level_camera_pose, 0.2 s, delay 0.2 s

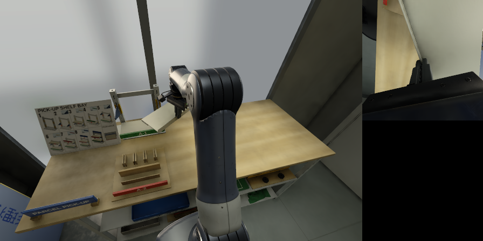R -15 488 576, -2 100 3, -75 -3 66, 3. Base. Camera 783, 0 67 74, 100 0 0
R496622394498600503425497566003 B500500500

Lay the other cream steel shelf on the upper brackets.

R471618393500600501446499584000
